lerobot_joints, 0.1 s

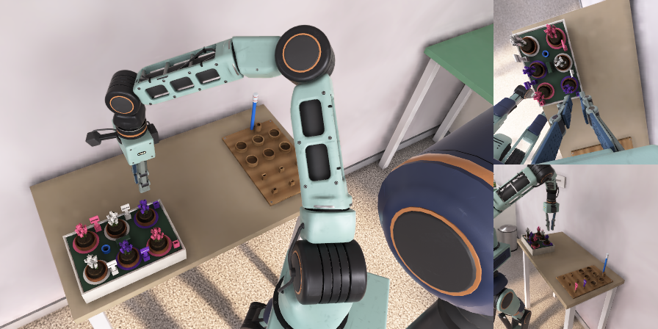R joints -111 -48 -113 102 -49 64 -31, 483 -187 184, 1 0 -100, 72 -70 1, 20. Torso joints 388. Base. Camera 117 355 1018, 13 -63 -77, -96 -28 7
{"j1.pos": -111.1, "j2.pos": -48.0, "j3.pos": -113.1, "j4.pos": 102.5, "j5.pos": -49.3, "j6.pos": 63.9, "j7.pos": -30.9, "grip.pos": 14, "t1.pos": 388.4, "forward.pos": 0.0, "left.pos": 0.0, "turn_left.pos": 0.0}

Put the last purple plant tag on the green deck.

{"j1.pos": -102.9, "j2.pos": -45.4, "j3.pos": -111.7, "j4.pos": 105.6, "j5.pos": -47.4, "j6.pos": 63.4, "j7.pos": -36.8, "grip.pos": 14, "t1.pos": 389.0, "forward.pos": 0.0, "left.pos": 0.0, "turn_left.pos": 0.0}
